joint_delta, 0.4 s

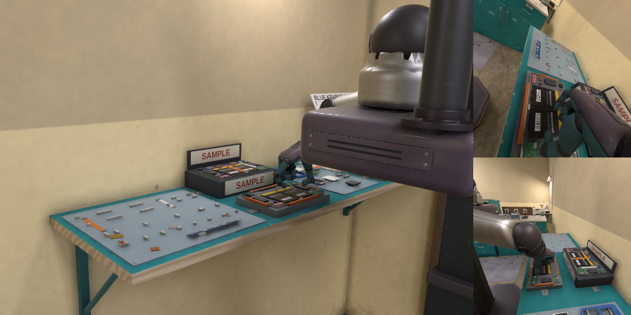R joints 89 97 71 91 -60 57 -76, 435 -209 34, 0 0 -100, 44 90 0, 28, tips 16 16 107, 16 76 109, 6 44 75, -10 40 66, -21 39 60. Torso joints 827. Base. Camera -255 677 355, 70 -68 -21, -69 -72 3

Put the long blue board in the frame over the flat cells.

R502495501510499495514498t501504500i501497499m500500500r500500500l500500500 B500500500
